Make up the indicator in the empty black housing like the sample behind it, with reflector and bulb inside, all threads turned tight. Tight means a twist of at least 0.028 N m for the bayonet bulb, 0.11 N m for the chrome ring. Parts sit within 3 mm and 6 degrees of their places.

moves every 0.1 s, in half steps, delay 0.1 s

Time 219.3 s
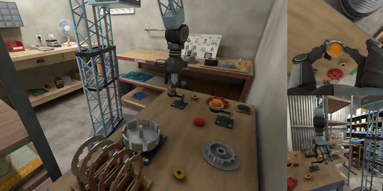C527 R536580429500600500507500600057t500459675i530601674m500539678r470601674e492407404

R500500500500428500500t500496500m500504500
R500500500500412500500
R500500500500404500500i500510494r500510494
R500498500499400502500i500516490r500515490
R502498501499398502500i500516489r500516490
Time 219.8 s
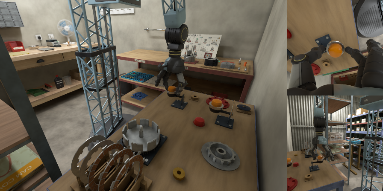C527 R536581429501600500439500580064t500455675i530605671m500543678r470606671e504402410

R502498501500394500500i500513490r500514489
R500500500500392500500i500509492m500501500r500510492
R498500499499392502500i500507494
R500500500499392502500
R501500503500392500500r500502499
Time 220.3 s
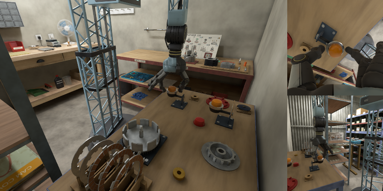C527 R536580429500600500400500496065t500455675i530623658m500543678r470623658e522396424

R500500500500392500500
R498500499500392500500
R500500500499392502500
R499500502499392502500r500501499
R502500501500392500500
